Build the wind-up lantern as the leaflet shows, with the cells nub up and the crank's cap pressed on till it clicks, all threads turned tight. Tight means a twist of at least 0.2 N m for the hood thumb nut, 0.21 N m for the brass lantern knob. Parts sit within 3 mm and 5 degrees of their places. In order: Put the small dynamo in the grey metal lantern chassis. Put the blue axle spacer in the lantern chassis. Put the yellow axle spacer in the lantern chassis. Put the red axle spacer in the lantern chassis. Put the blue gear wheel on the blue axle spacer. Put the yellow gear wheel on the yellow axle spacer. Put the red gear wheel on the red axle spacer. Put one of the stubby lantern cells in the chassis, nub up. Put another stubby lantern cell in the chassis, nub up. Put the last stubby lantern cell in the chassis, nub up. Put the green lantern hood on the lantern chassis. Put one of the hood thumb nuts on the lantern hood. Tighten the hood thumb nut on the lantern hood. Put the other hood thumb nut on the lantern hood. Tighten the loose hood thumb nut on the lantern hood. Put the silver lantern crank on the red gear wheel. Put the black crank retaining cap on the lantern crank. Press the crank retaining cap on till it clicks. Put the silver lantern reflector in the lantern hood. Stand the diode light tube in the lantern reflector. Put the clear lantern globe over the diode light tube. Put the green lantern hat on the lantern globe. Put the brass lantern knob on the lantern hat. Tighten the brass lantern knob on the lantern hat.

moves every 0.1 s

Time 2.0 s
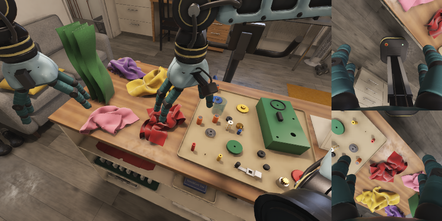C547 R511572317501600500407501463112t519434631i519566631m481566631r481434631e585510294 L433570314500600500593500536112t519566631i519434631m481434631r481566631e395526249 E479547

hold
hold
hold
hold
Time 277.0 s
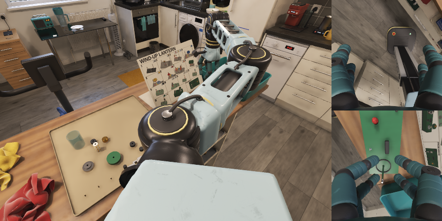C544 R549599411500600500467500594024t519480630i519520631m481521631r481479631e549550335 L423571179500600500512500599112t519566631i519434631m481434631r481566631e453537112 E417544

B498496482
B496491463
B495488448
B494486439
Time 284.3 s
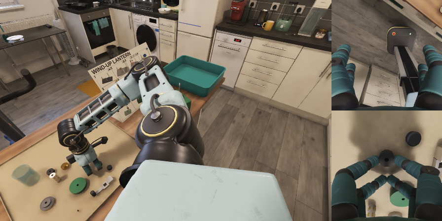C544 R426652322500600499563499423020t519482630i519518630m481507626r481493627e489565353 L423572179500600500512500599112t519566631i519434631m481434631r481566631e454537112 E417544

Rt500505499i500492498m500504502r500496502
Rt500504499i500494498m500506502r500494502
hold
Rt500504499m500503501r500497501
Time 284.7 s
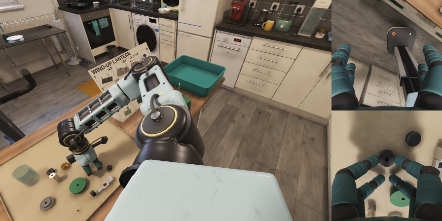C544 R426652322500600499563499423021t519481630i519519631m481512629r481488629e489565353 L424572179500600500512500599112t519566631i519434631m481434631r481566631e453537112 E417544

Ri500493498
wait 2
R503484500500499500500
R506469503500496500500
R517454511500487501500
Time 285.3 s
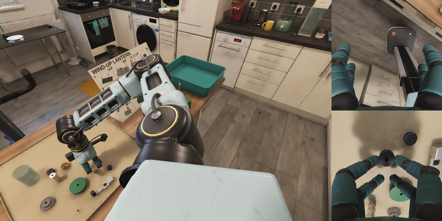C544 R427647323500600499565499424021t519481630i519519631m481512629r481488629e491564353 L424572179500600500512500599112t519566631i519434631m481434631r481566631e454537112 E417544

R531449520500477500500t500505498i500491497m500498499r500502499
R546452531501465500500t500507498i500490497m500497499r500504498
R557460538501457500500t500508498i500488496m500495498r500505498e572477498
R564470544500452500500t500508498i500486496m500495498r500505498e578478489
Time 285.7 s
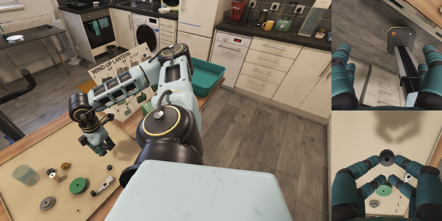C544 R438634331499600500585501447021t519482630i519519631m481510628r481491628e508556354 L424572179500600500512500599112t519566631i519434631m481434631r481566631e454537112 E417544

R567477547500449499500t500509497i500484495m500494498r500505498e578480481
R568483548500448499500i500484494r500504498e575480474
R568486549501448499500t500511497i500483494m500495499r500505499e568481469
R568490550501449499500e561482466
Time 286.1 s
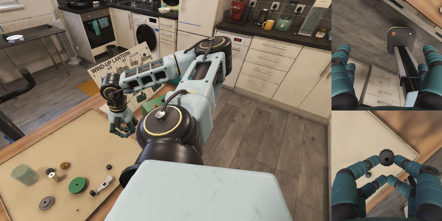C544 R461626348499600500600501507020t519482630i519518631m481507627r481494627e532549347 L423571179500600500512500599112t519566631i519434631m481434631r481566631e453537112 E417544

R568492552501449499500e552483465
R567495553500449499500e543488467
R566496554500449500500
R565497554501449500500
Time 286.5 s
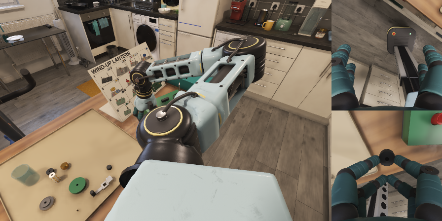C544 R482625365500600499581501559019t519483631i519518631m481507628r481494628e547545336 L423571179500600500512500599112t519566631i519434631m481434631r481566631e453537112 E417544

R565499555501449500500e521499479
R564500555501448500500e515504485
R563502556501449499500
R559504554501451499500
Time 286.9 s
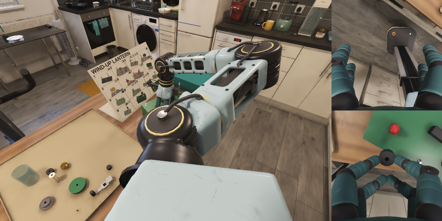C544 R502625383499600499537501593019t519483631i519518631m481507628r481494628e553546331 L423571179500600500512500599112t519566631i519434631m481434631r481566631e453537112 E417544

R554506550501455499500
R543508541501463499500
R532510530501472500500
R518508518502483500500
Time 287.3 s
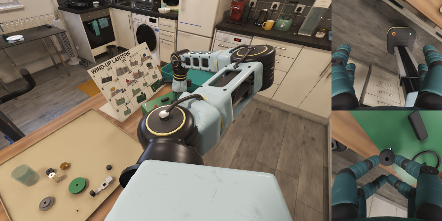C544 R516628395499600499498501600019t519483631i519518631m481507628r481494628e552548332 L423571179500600500512500599112t519566631i519434631m481434631r481566631e453537112 E417544

hold
hold
Rt500507498i500488496m500501500r500499500
Rt500504499i500492498m500505501r500495501
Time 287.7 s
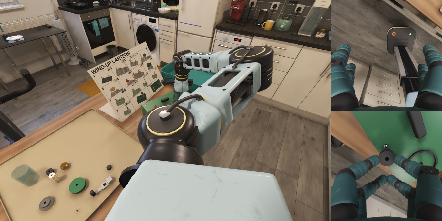C544 R517629397500600500493500600020t519482631i519519631m481507628r481493628e551549333 L423571179500600500512500599112t519566631i519434631m481434631r481566631e453537112 E417544

Rm500504501r500496501
hold
hold
R495501498e499505502
R490503497
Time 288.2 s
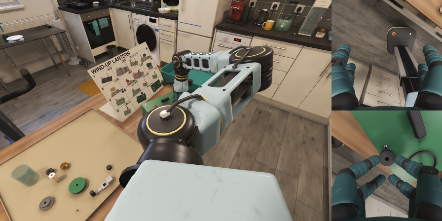C544 R517629397500600500494500600021t519482631i519519631m481511629r481490629e551549333 L423571179500600500512500599112t519566631i519434631m481434631r481566631e453537112 E417544

R490503497
hold
hold
hold
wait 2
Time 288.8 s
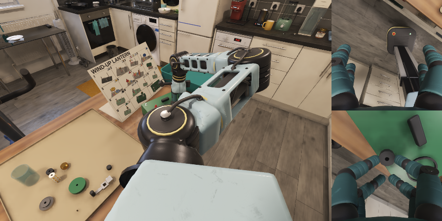C544 R515630396500600500494500600021t519482631i519519631m481511629r481490629e551550333 L423571179500600500512500599112t519566631i519434631m481434631r481566631e453537112 E417544

R500500498
R500502498
R500504498
R501505499
R501506499
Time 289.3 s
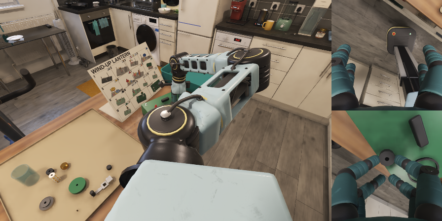C544 R514631396500600500494500600021t519482631i519519631m481511629r481490629e551551334 L423571179500600500512500599112t519566631i519434631m481434631r481566631e453537112 E417544

R501505499
hold
Rt500505498i500490497
Rt500506498i500488496m500498499r500502499
Rt500507498i500486496m500496499r500504499
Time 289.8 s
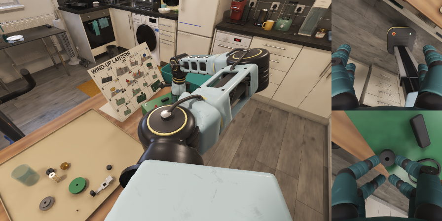C544 R514632396500600500494500600020t519483631i519519631m481510629r481490628e551551334 L423571179500600500512500599112t519566631i519434631m481434631r481566631e453537112 E417544

Rt500508497i500485494m500495498r500505498
R500501499500504500500t500511496i500480492m500492496r500508496
R499501495499523500500t500517493i500472487m500485492r500515492
R498500491499546500500t500518492i500471485m500484491r500516491e502495497
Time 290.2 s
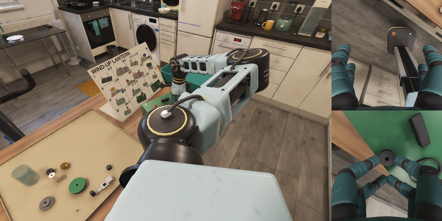C544 R514632396500600500499500600018t518483630i519518631m481506627r481494627e550551334 L423571179500600500512500599112t519566631i519434631m481434631r481566631e453537112 E417544

R496500488500564500500t500519492i500470485e502495498
R494500488500572500500e503494496
R491500489500575500500e500492499
R489500491499576500500e498493501
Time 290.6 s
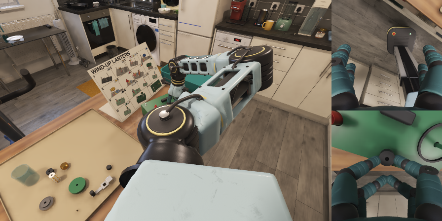C544 R513632393500600501566500575018t518484630i519517631m481506627r481495627e551549333 L423571179500600500512500599112t519566631i519434631m481434631r481566631e453537112 E417544

R488500493499576500500e496493503
R487500496499576500500e494494505
R487500499500576500500e493495506
R487500502500576500500e491497508
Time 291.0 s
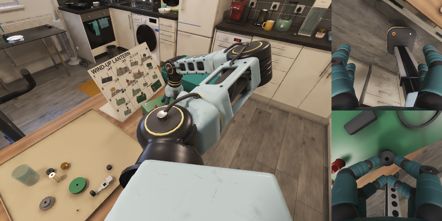C544 R509632391500600500600500501018t518484630i519517631m481506627r481495627e550547334 L423571179500600500512500599112t519566631i519434631m481434631r481566631e453537112 E417544

R488500505500576500500e490498509
R489500507500576500500e489499510
R491500510500576500500e489497509
R493500511500576500500e489498509
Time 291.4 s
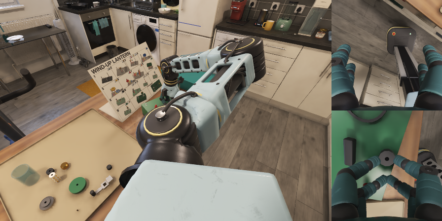C544 R505632393501600500567499426018t518484630i519517631m481506627r481495627e547546337 L423571179500600500512500599112t519566631i519434631m481434631r481566631e453537112 E417544

R496500512500576500500e489499509
R499500513500576500500e490500508
R502500513500576500500e490497507
R505500512500576500500e491496506
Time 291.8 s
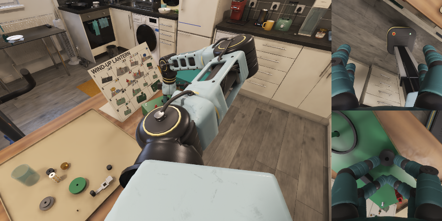C544 R504632397500600499490499401017t518484630i519517631m481506627r481495627e543545340 L423571179500600500512500599112t519566631i519434631m481434631r481566631e453537112 E417544

R508500511501576500500e493497505
R510500509501576500500e495496503
R512500507500576500500e496496502
R514500505500576500500e497494501
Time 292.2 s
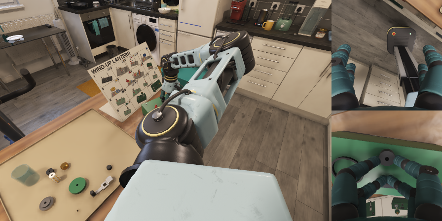C544 R506632400500600500419500441017t518484630i519517631m481506627r481495627e541544341 L423571179500600500512500599112t519566631i519434631m481434631r481566631e453537112 E417544

R515500502500576500500e499493499
R515500499500576500500e500491498
R515500496500576500500e501490497
R513500493500572500500t501514495i499477490m500488494r500512494e501488496
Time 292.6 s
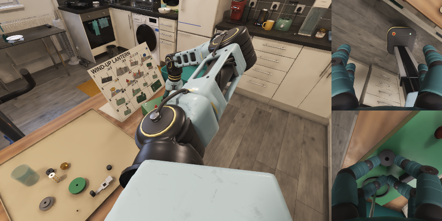C544 R510632401500600500402500521017t518484630i519517631m481506627r481495627e541542341 L423571179500600500512500599112t519566631i519434631m481434631r481566631e453537112 E417544

R509500494500552500500t500505498i500492497m500496498r500504498e501491497
R505500495500524500500t500499500i500501500m500501500r500499500
R498500497500486500500t500497500i500503500m500503500r500497500
R492500498500454500500t500495500i500504500m500505500r500495500
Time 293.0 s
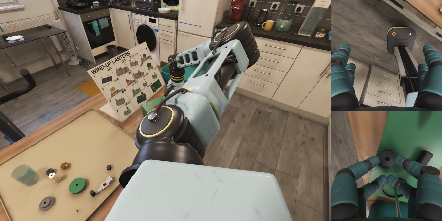C544 R512633400499600500417500556022t518482630i519521631m481508627r481493627e541540340 L423571179500600500512500599112t519566631i519434631m481434631r481566631e453537112 E417544

R489500497500433500500t500493500i500505500m500511502r500488502e502508500
R489499495501424500500t500496501i500504500m500512503r500487503e504508499
R491498494501422500500i500501500m500511503r500489503e506509498
R492498494501421500500m500507502r500493502e505509499
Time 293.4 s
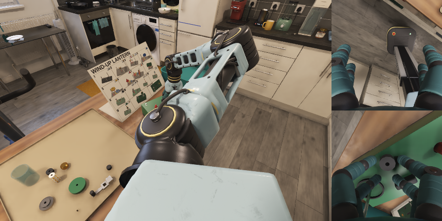C544 R509632399500600500400500494033t518476631i519525631m481518629r481482629e542542340 L423571179500600500512500599112t519566631i519434631m481434631r481566631e453537112 E417544

R493499494500421500500m500505501r500495501e505508498
R494500493500421500500m500503501r500497501e505508498
R496499493500421500500e505505497
R497499492500421500500e506505496
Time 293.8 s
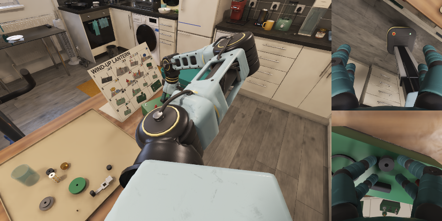C544 R507632398500600500441500420032t518476631i519524631m481523631r481477631e543544339 L423571179500600500512500599112t519566631i519434631m481434631r481566631e453537112 E417544

R500499492500421500500e507505495
R501499491500421500500e508504494
R503499492501421500500e508503494
R504499492500421500500e508504494
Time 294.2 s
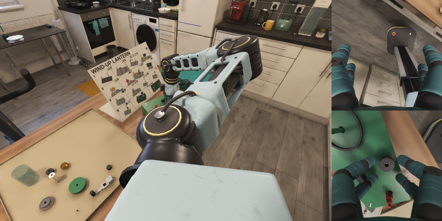C544 R507632395500600500534500406032t518476631i519524631m481524631r481476631e546546338 L423571179500600500512500599112t519566631i519434631m481434631r481566631e453537112 E417544

R505500493500421500500e508505494
R506500494500421500500e508506494
R507500496500421500500e507504494
R508499497500421500500e507505494
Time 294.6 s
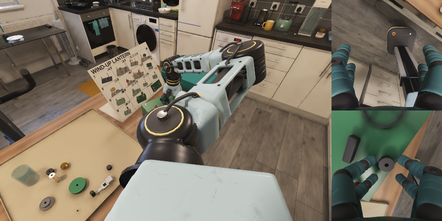C544 R508633393501600500590499456032t518476631i519524631m481524631r481476631e548548336 L423571179500600500512500599112t519566631i519434631m481434631r481566631e453537112 E417544

R508499499500421500500e505504496
R508499501500421500500e505506496
R507499502500421500500e503506498
R507499504500421501500e502507499
